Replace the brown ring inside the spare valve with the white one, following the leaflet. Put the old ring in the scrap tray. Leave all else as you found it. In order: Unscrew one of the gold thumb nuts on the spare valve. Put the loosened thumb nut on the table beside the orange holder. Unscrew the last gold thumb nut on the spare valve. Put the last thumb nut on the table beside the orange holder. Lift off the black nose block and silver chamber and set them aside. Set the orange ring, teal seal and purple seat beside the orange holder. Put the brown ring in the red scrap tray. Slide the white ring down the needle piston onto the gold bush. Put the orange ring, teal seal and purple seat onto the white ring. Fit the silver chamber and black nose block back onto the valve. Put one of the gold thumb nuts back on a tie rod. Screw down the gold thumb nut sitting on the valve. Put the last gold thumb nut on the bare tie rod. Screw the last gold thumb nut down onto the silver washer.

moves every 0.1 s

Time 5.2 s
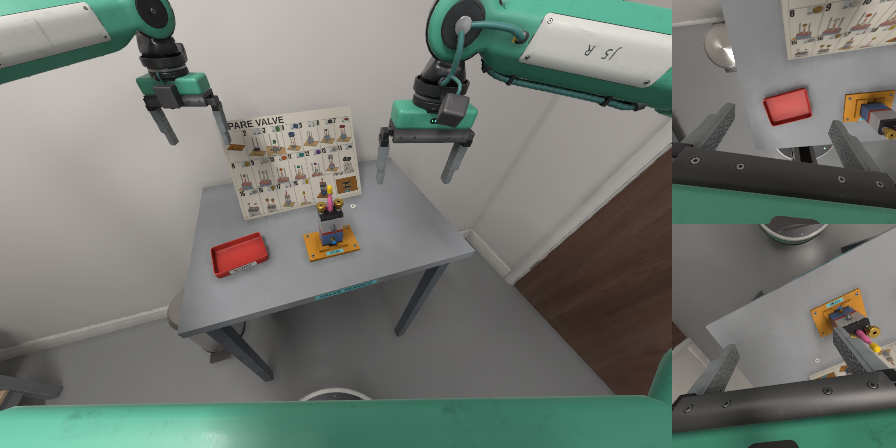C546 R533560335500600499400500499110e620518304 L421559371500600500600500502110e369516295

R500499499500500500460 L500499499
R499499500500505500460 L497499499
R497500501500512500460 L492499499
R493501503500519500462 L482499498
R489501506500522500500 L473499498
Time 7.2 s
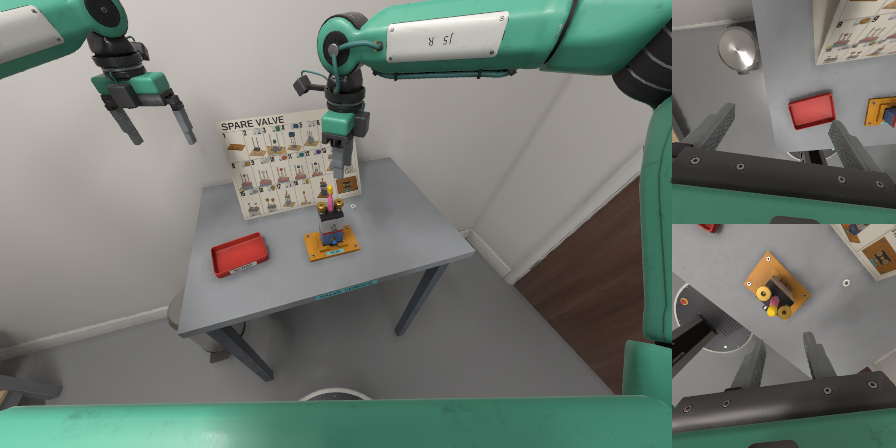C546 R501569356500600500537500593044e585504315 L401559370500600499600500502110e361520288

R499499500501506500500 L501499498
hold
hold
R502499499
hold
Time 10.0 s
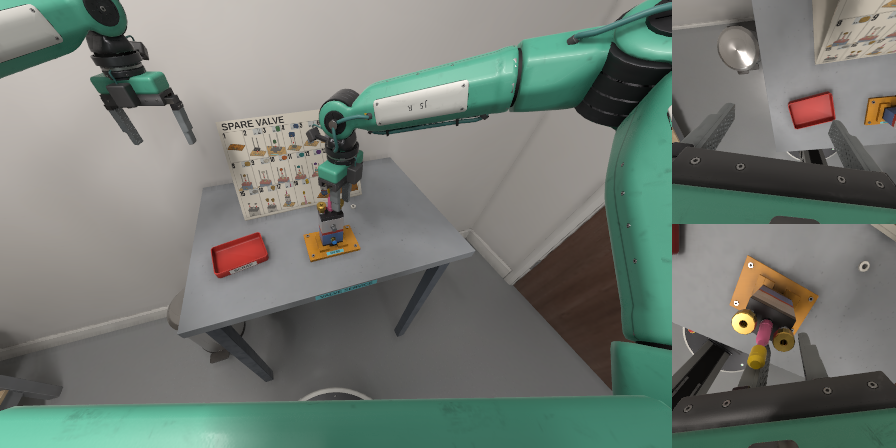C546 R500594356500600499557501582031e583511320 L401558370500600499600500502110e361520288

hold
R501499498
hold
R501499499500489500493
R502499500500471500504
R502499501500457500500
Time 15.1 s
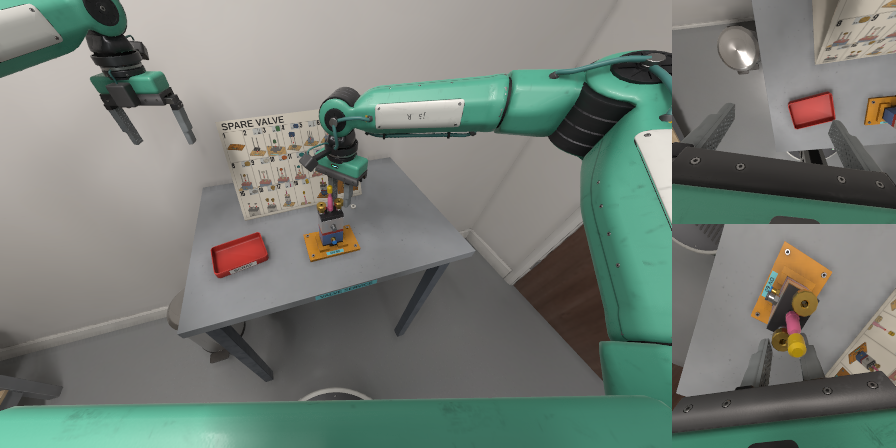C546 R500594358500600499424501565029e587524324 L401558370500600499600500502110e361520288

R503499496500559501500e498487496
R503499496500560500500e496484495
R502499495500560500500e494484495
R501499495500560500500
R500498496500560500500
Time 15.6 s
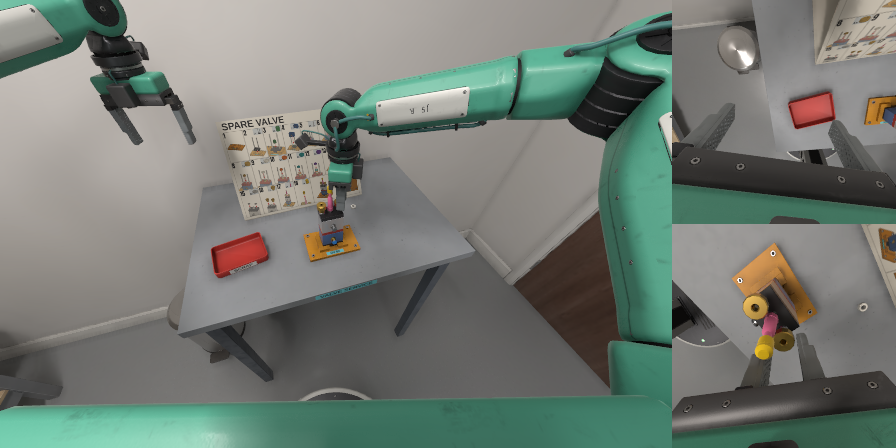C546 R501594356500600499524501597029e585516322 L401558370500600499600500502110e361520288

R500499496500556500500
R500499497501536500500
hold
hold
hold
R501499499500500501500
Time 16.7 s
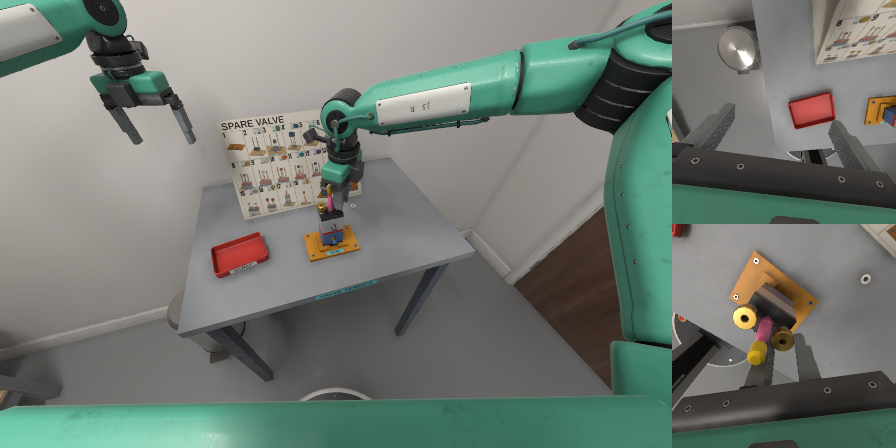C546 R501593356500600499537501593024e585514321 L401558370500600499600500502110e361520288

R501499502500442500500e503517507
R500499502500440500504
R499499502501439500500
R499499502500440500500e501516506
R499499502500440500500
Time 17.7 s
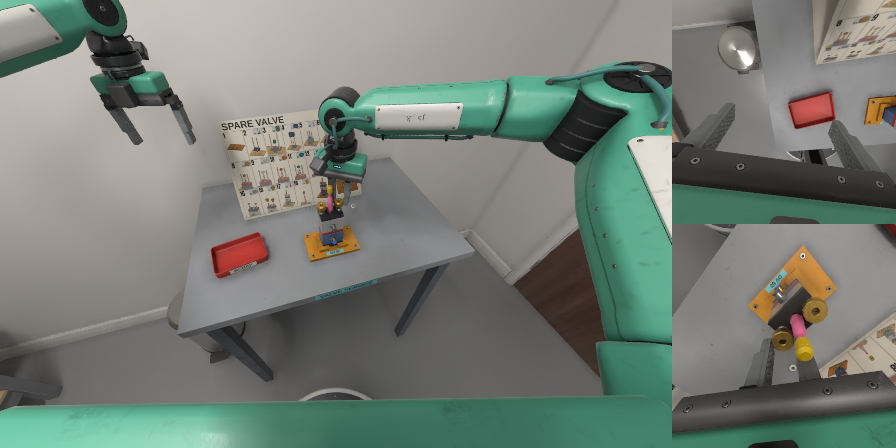C546 R500593358500600499405500530024e587527325 L401558370500600499600500502110e361520288

R501499499500500500500
hold
R502499499500505500510
R502499499500513500505e499496499
R502499498500527500500
R502499497500544500500
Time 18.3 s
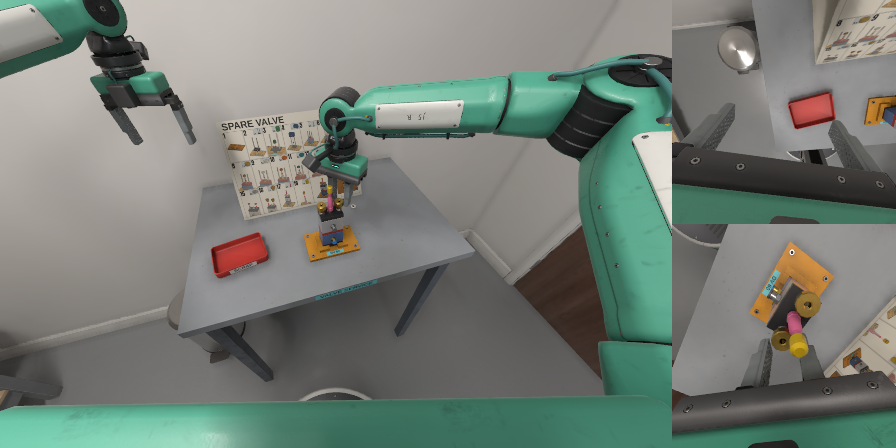C546 R500593358500600499417501556029e587525325 L401558370500600499600500502110e361520288

R503500496500556501500e498488496
R503499496500560500500e498485495
R502498495500560500500e496485495
R502499495500560500500e495485495
R501499495500560500500
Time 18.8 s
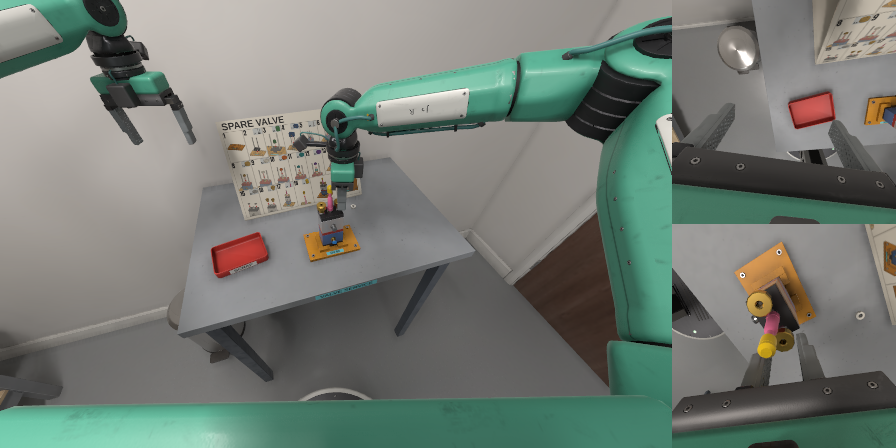C546 R501594356500600499513501599029e585517322 L401558370500600499600500502110e361520288

R500498496500560500500
R500499497500547500500
R501499498501523501500
R501499498501506500500
hold
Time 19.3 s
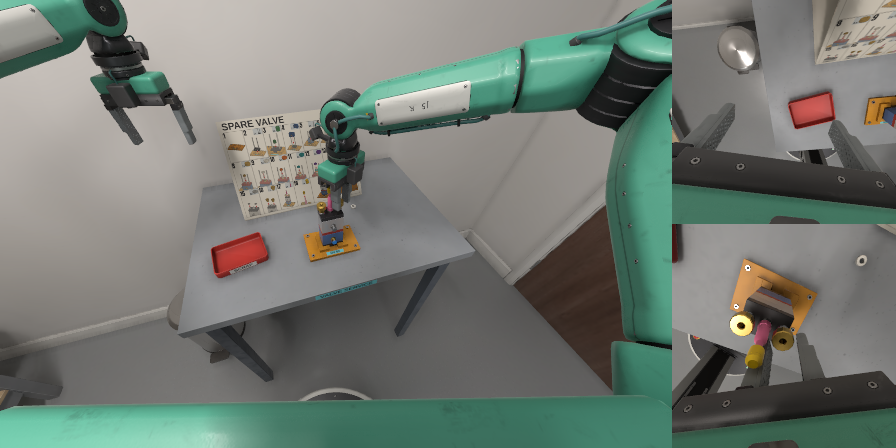C546 R501593355500600499563501578029e584512320 L401558370500600499600500502110e361520288

hold
R501499500500491500488
R501500500500480500500e501506503
R502500501500463500500
R502500502500449500500
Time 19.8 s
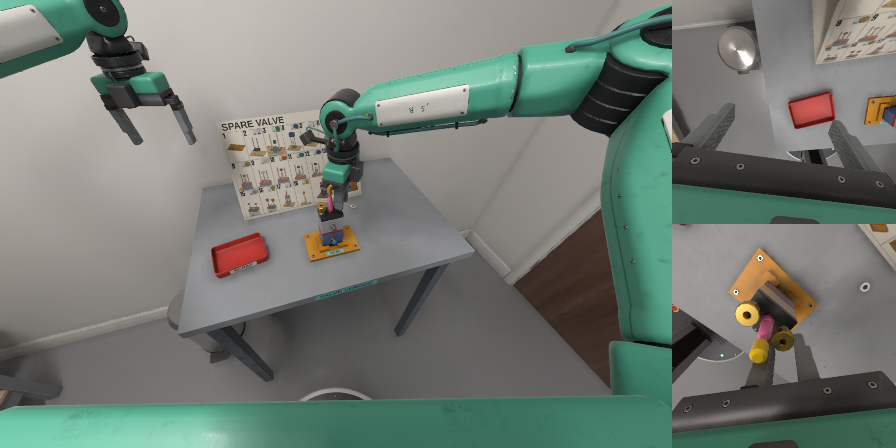C546 R501594356500600499527501596022e585514321 L401558370500600499600500502110e361520288

R501500502500442500500e505519507
R500500502500440500500
R500500502500439500500e502517506
R499500502500439500500
R499500502500440500500
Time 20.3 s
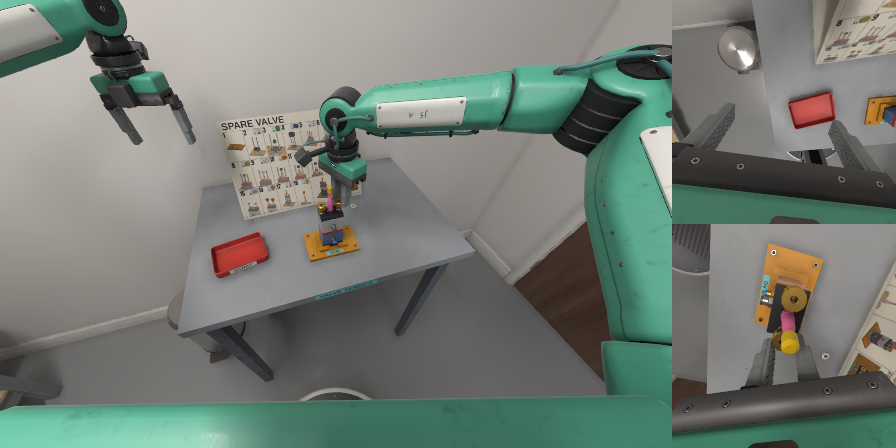C546 R500593358500600499426500567022e587522324 L401558370500600499600500502110e361520288

R499500501500444500500e499513505
R499500500500465500500
R500500499500487500500
R501500499
hold
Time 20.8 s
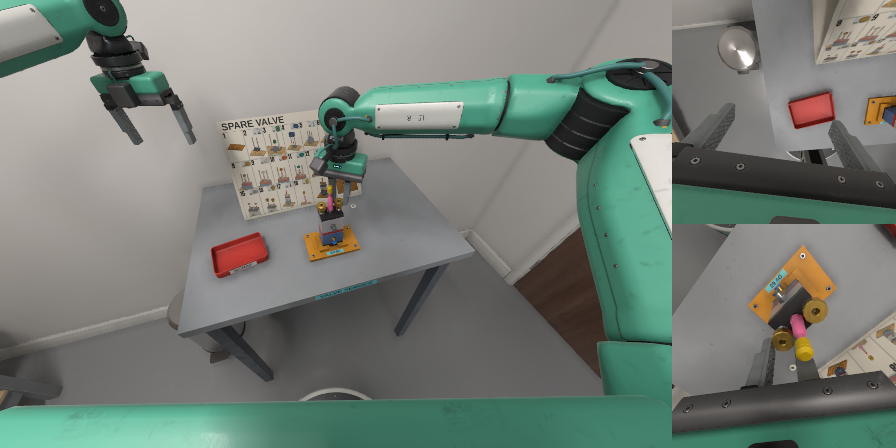C546 R500593358500600499405500530022e587526325 L401558370500600499600500502110e361520288

R501500499500502500510
R502500499500509500507
R502500499500519500500
R502498498500536500500
R503498496500551501500e498489497
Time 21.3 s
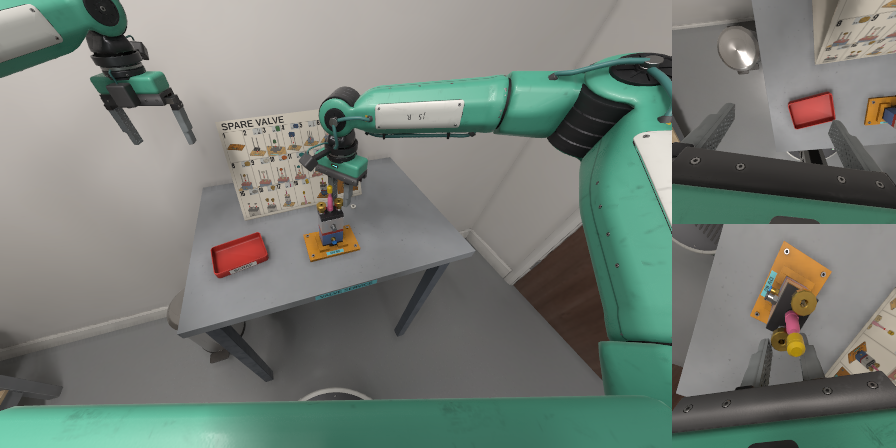C546 R500593358500600499424500565029e587524325 L401558370500600499600500502110e361520288

R503499495500558501500e498487496
R503499496500560500500e497487496
R502499495500561500500e495487496
R501499496500560500500e494485495
R500499495500560501500e493485495
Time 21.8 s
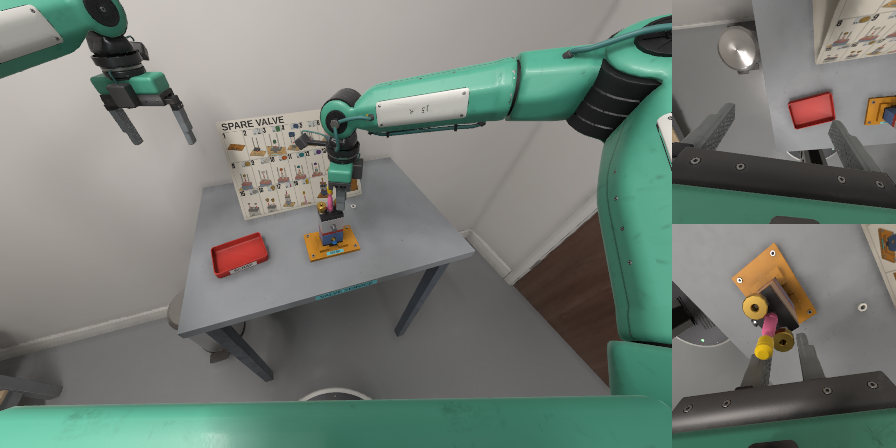C546 R501594356500600499524501597029e585516322 L401558370500600499600500502110e361520288

R500499496500556501500e493486495
R501498497500535500500
R501499498500513500500
hold
hold
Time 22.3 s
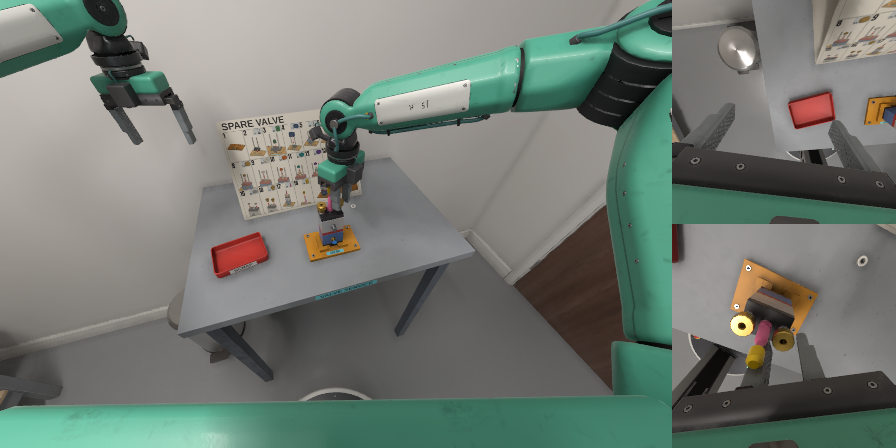C546 R501593356500600499562501578029e584511320 L401558370500600499600500502110e361520288

hold
hold
R501499499500492500488
R502499500500481500500
R502499501500463500500
R502499502500448500500
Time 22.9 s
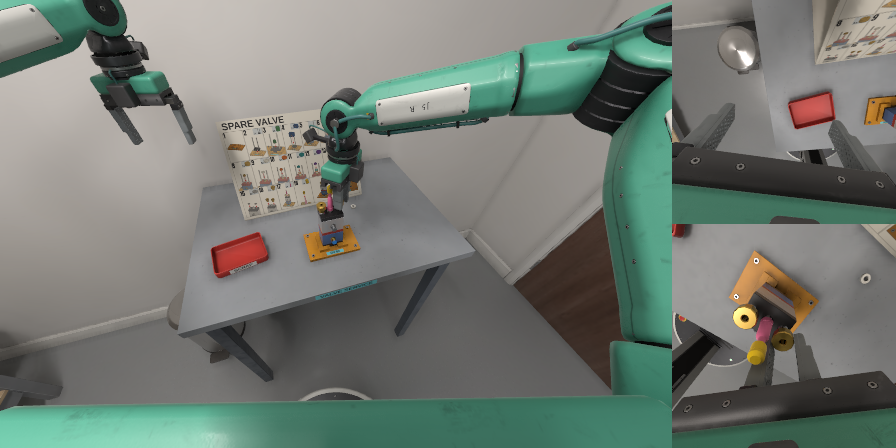C546 R501593356500600499537501593024e585514321 L401558370500600499600500502110e361520288

R501499503500442500493e503517507
R500499503501440500504
R499499502501440500500
R499499502500440500500e500516506
R498499502500440500500
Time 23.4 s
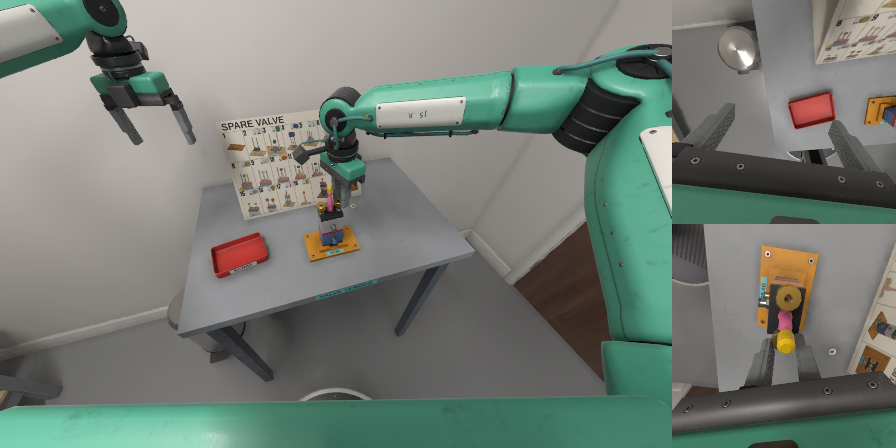C546 R500593358500600499434501575024e587523324 L401558370500600499600500502110e361520288

R498499501500444501500
R499500500500464501500
hold
hold
R501500499500500500500
hold
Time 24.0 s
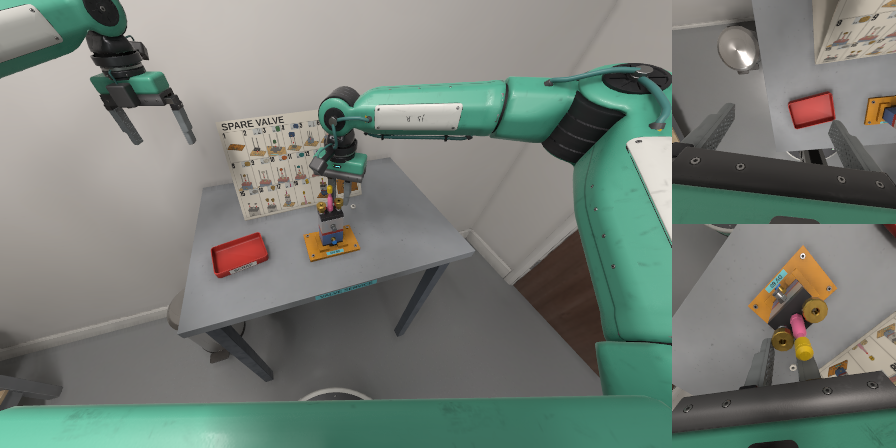C546 R500593358500600499405500530024e587527326 L401558370500600499600500502110e361520288

R501500499500501500510e498498500
R501500499500508500505
R502499498500519500500
R503498498501536500500
R503498497501551500500e499489496
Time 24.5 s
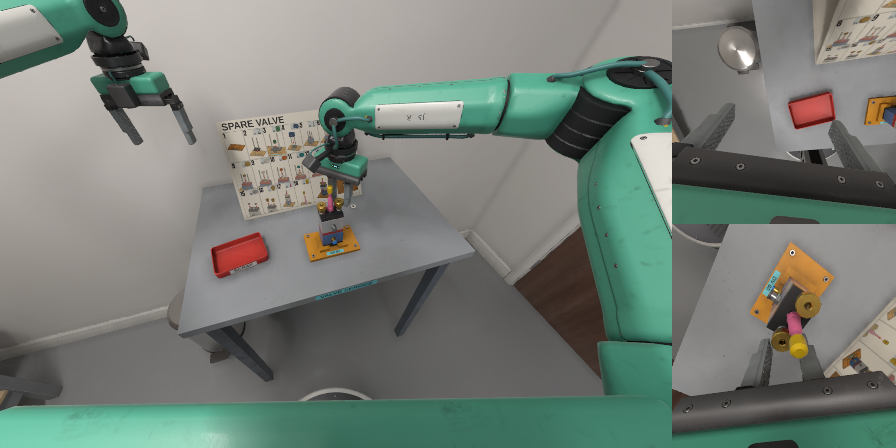C546 R500593358500600499417501556029e587525325 L401558370500600499600500502110e361520288

R503499496500559501500
R502499495500560501500e497487496
R502499495500560500500e494485496
R501499495500560500500e494484495
R501499495500560501500e494485495
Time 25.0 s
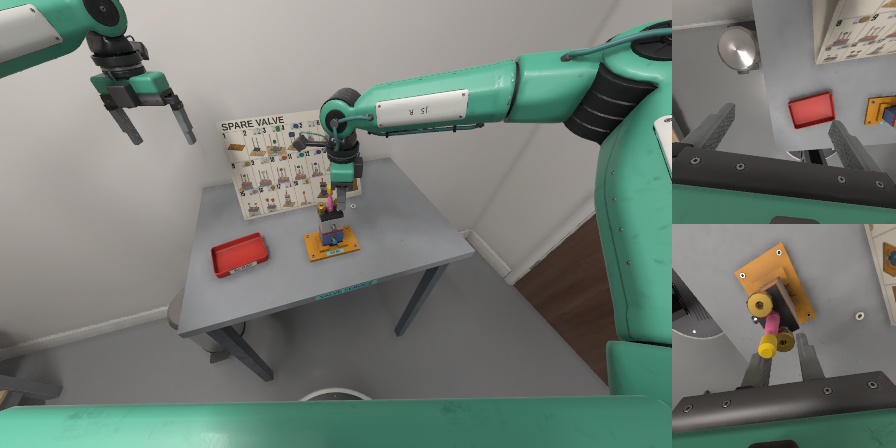C546 R501594356500600499513501599029e585516322 L401558370500600499600500502110e361520288

R500498496500556501500e493486495
R500498497500536500500
R501499498
hold
hold
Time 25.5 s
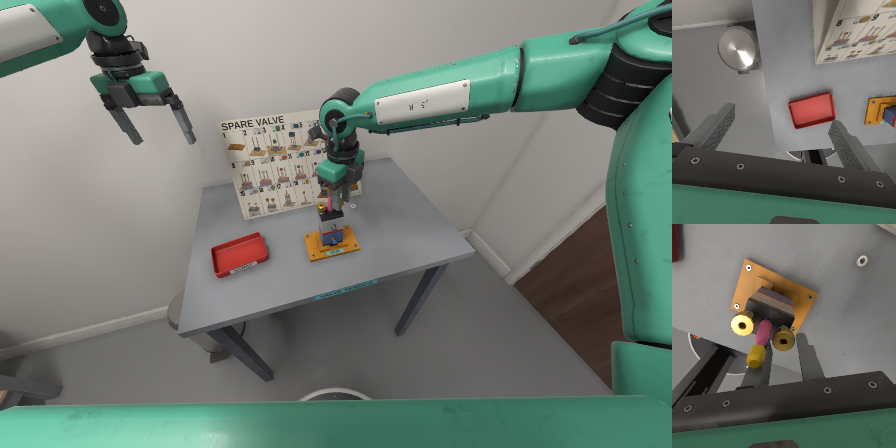C546 R501593356500600499562501578029e584512320 L401558370500600499600500502110e361520288

R501500500500492500488
R501500500500481500500
R502499501500463500500
R502499502500448500500e505516506
R501499502500442500500
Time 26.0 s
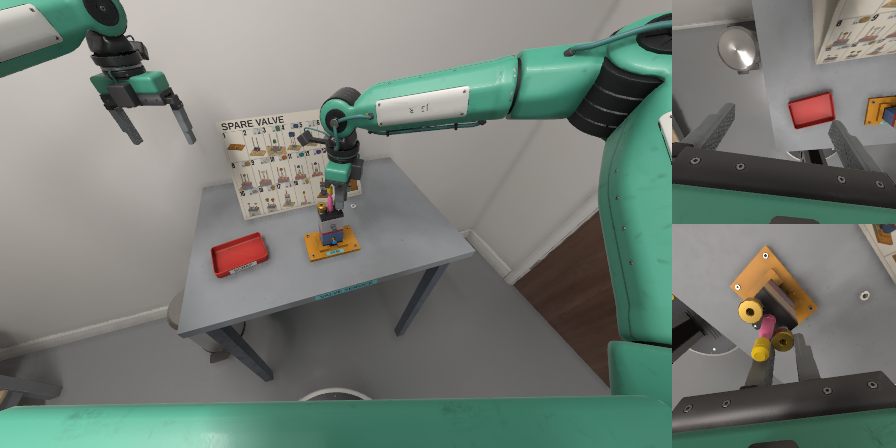C546 R501593356500600499516501599023e585516322 L401558370500600499600500502110e361520288

R501499502500440500500
R500500503500439500500e502518507
R499500502500440501500
R499500502500440501500e500514505
R499500501500444500500
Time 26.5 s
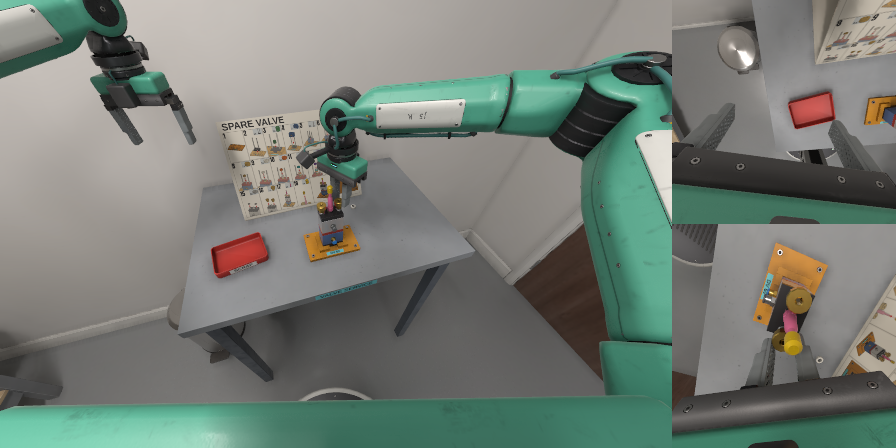C546 R500593358500600499419501558022e587524325 L401558370500600499600500502110e361520288

R499500501501465500500
R501500500501487500500
hold
hold
R502500499500508500510
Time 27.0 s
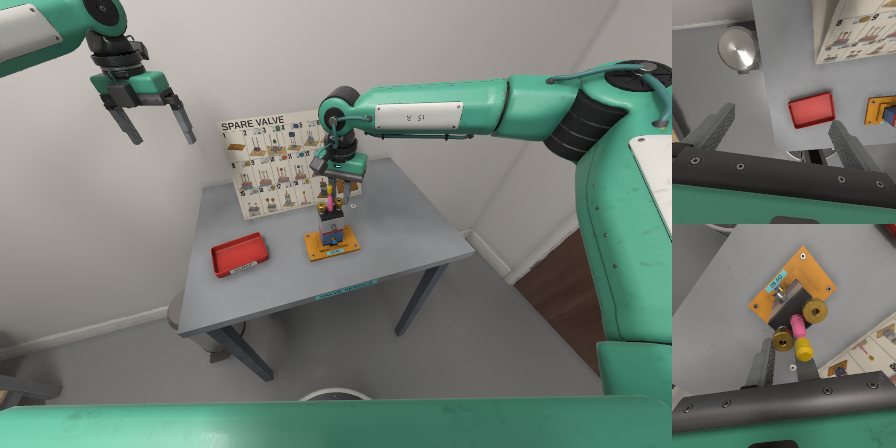C546 R500593358500600499405500530022e587526325 L401558370500600499600500502110e361520288

R502500499500520500507
R503499498500537500500
R503498496500551500500e498489497
R502498495500558501500e498485495
R502499495501560501500e497485495
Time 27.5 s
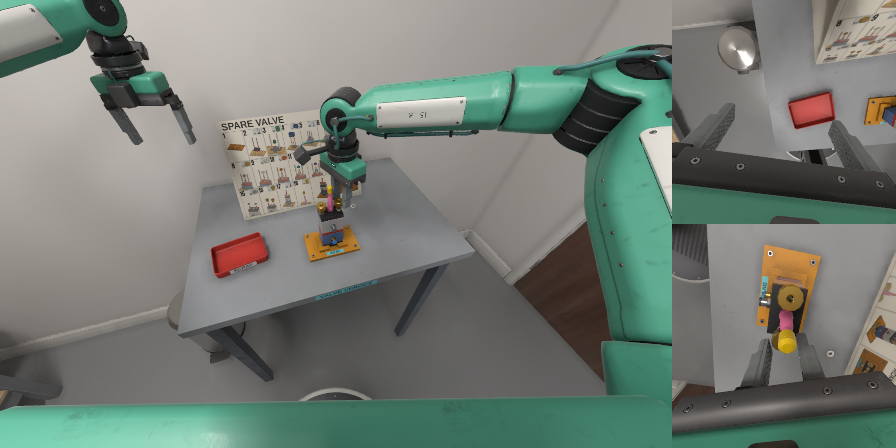C546 R501593357500600499448501586029e587521324 L401558370500600499600500502110e361520288

R502499496500560500500e496487496
R501499496500560500500e494486496
R500499496500560500500e493485495
R500499496500556501500e493486495
R501499497500536500500
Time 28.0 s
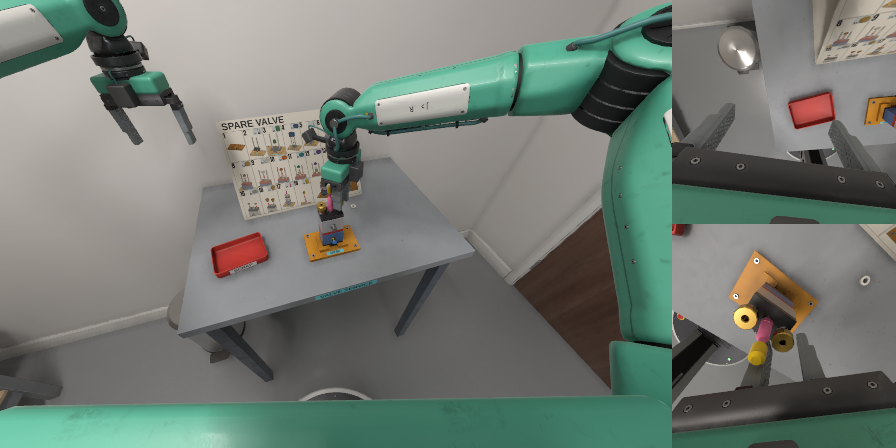C546 R501593356500600499552501585029e584513320 L401558370500600499600500502110e361520288

R501499498
R501499499500502500500
hold
hold
R501499499500491500487
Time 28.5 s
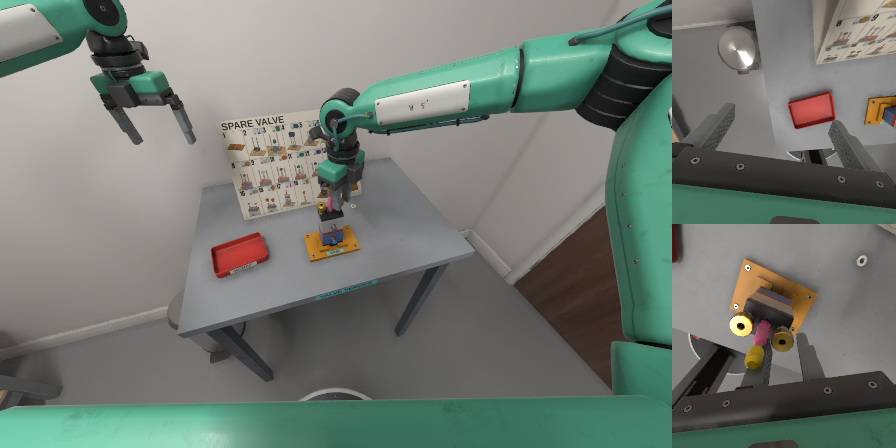C546 R501593356500600499562501578029e584512320 L401558370500600499600500502110e361520288

R501499499500480500500
R502499501501464500500
R502499502500449500500
R501499502500441500500e504517507
R500499502500440500504
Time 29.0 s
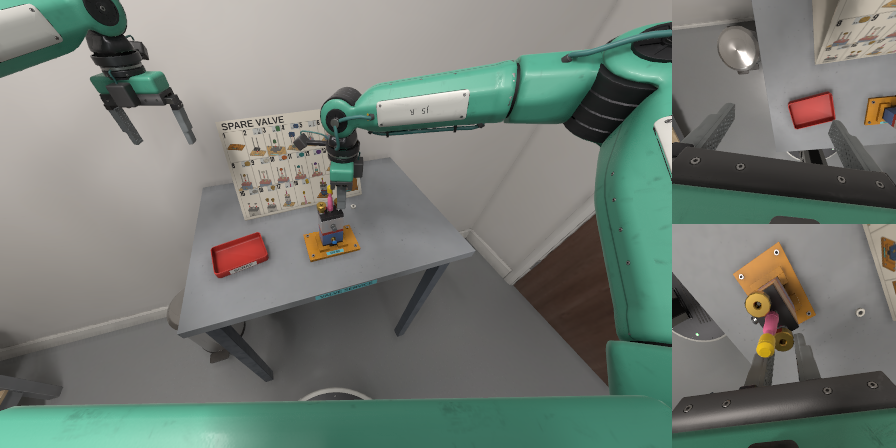C546 R501593357500600499494501600024e586518322 L401558370500600499600500502110e361520288

R499499502500440500500
R499499502500440501500e501517506
R499499501500440501500
R498499501500444500500
R499499500500464500500
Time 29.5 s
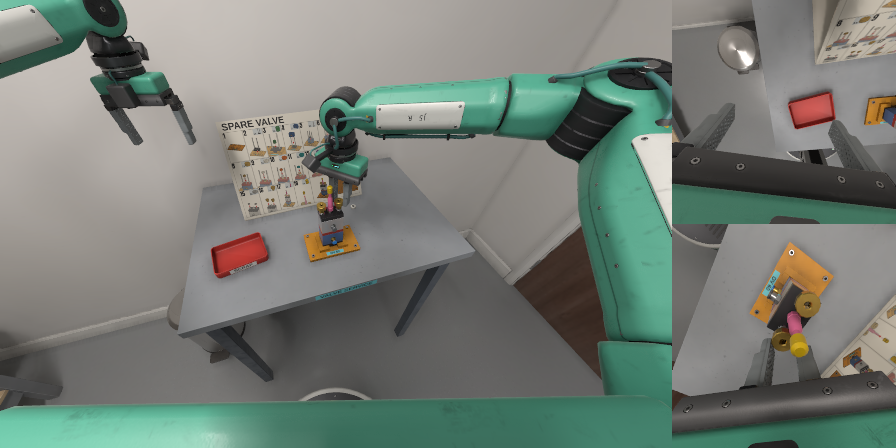C546 R500593358500600499409500541024e587526325 L401558370500600499600500502110e361520288

hold
hold
R501499499500500500500
hold
R501499499500501500510
R501499499500508500505
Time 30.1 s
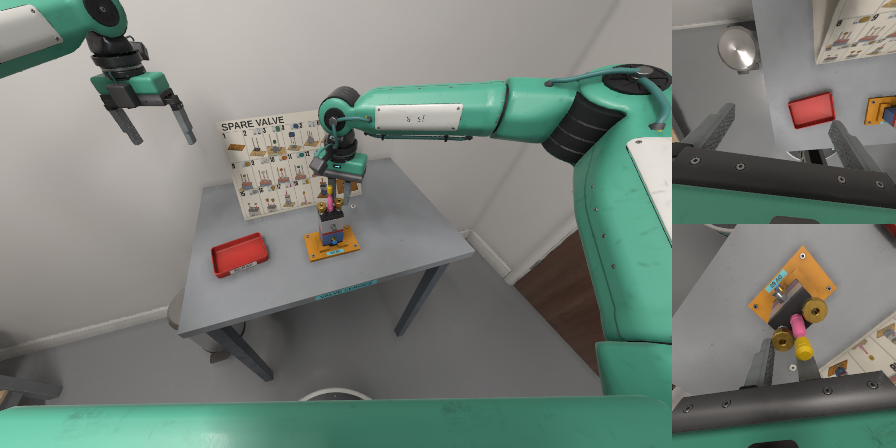C546 R500593358500600499405500531030e587527325 L401558370500600499600500502110e361520288

R502499498500519500500e498495499
R503500497500536500500
R503499497500551500500e499488496
R503499496500559501500
R503499496500560500500
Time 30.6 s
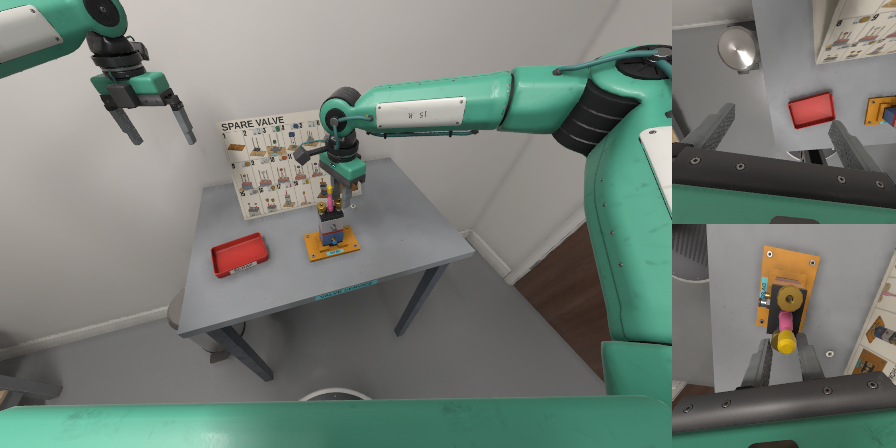C546 R500593357500600499449501586029e587522324 L401558370500600499600500502110e361520288

R502499495500560500500e496486495
R501499496501560500500e494483494
R500499495500560500500e493484495
R500498496500556501500e493486496
R501499497500536501500
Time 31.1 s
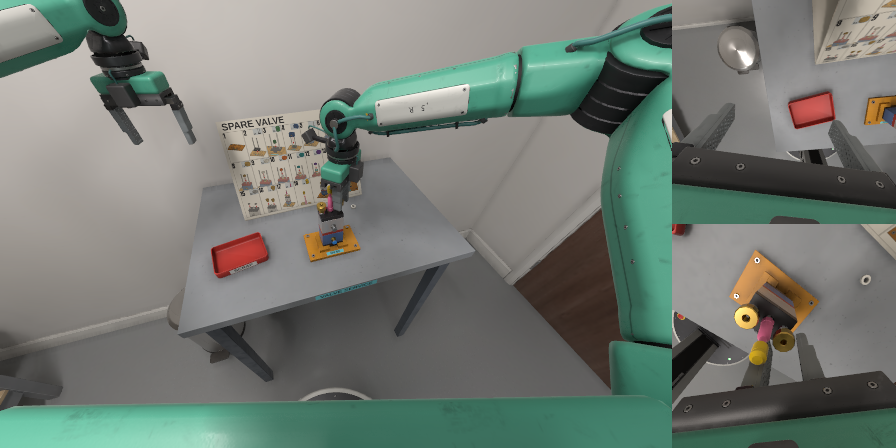C546 R501593356500600499553501585029e584513321 L401558370500600499600500502110e361520288

R501499498500513500500
R501499499
hold
R501499499500498500488
R501499499500492500500
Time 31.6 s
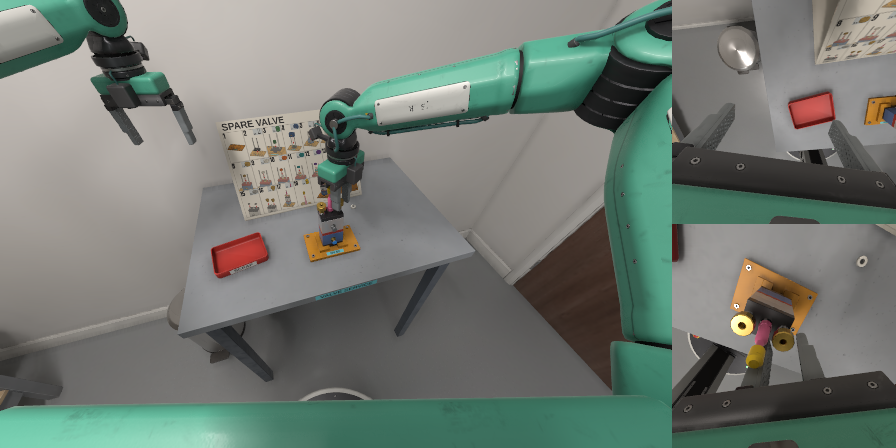C546 R501593356500600499561501579024e584512320 L401558370500600499600500502110e361520288

R502499500500482500500
R502499501500464500500
R502499502500448500500e504516506
R501499502501441500500
R500499502500440500500
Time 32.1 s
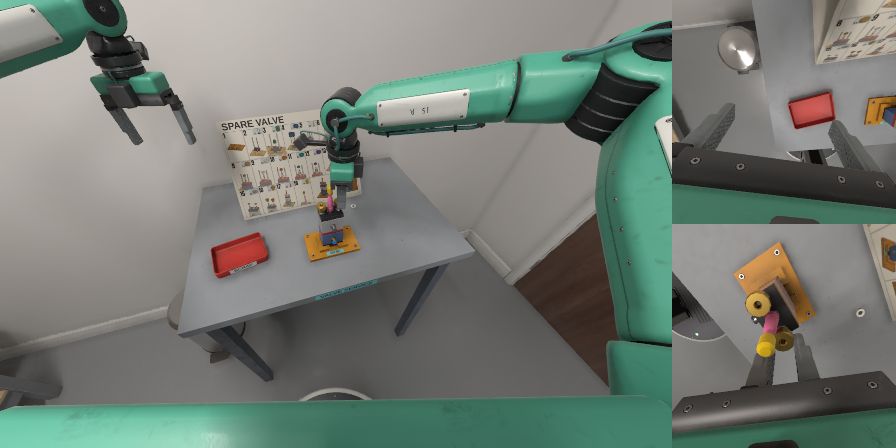C546 R501593357500600499494501600022e586518322 L401558370500600499600500502110e361520288

R499499502500440500500e501518507
R499499502500440500500
R498500501500440500500e500514505
R498500501500444500500
R499500500500464500500
